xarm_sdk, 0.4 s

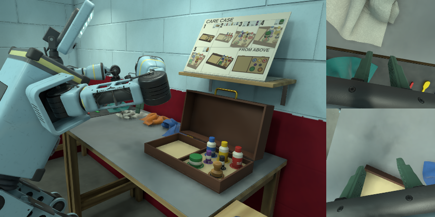R 428 -227 193, -7 13 -99, 79 61 3, 60. L 630 314 112, 1 -1 -100, -100 6 -1, 31. Base. Camera -225 -1090 477, 66 71 -25, 74 -68 3
right.set_servo_cartesian([427.5, -226.8, 192.7, 178.4, -8.3, 128.0])
right.set_gripper_position(461)
left.set_servo_cartesian([629.9, 314.2, 112.3, -179.5, -0.3, -93.3])
left.set_gripper_position(239)
base.move(0.0, 0.0, 0.0)

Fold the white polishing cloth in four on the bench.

right.set_servo_cartesian([424.2, -201.6, 194.4, 179.5, -9.8, 113.9])
left.set_servo_cartesian([647.0, 315.4, 71.9, -179.4, 0.2, -93.3])
left.set_gripper_position(204)
